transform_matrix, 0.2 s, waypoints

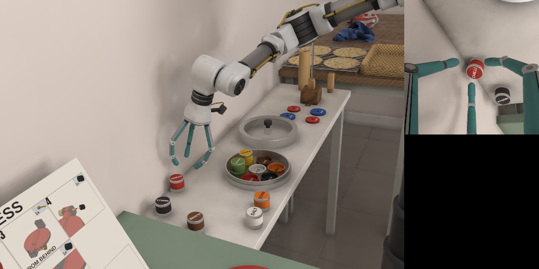R 656 77 91, 30 3 -95, -35 93 -8, 54, tips 0 -33 200, 29 17 199, -28 16 199. Camera 190 1090 724, 34 -83 -44, -94 -34 -8
matrix: -0.889 -0.347 0.298 0.656 -0.355 0.934 0.031 0.077 -0.289 -0.078 -0.954 0.091; gripper: 0.054; thumb: 0.000 -0.033 0.200; index: 0.029 0.017 0.199; middle: -0.028 0.016 0.199

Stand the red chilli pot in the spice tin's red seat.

matrix: -0.867 -0.351 0.354 0.681 -0.360 0.932 0.042 0.104 -0.345 -0.091 -0.934 0.083; gripper: 0.053; index: 0.029 0.017 0.200; middle: -0.029 0.017 0.199
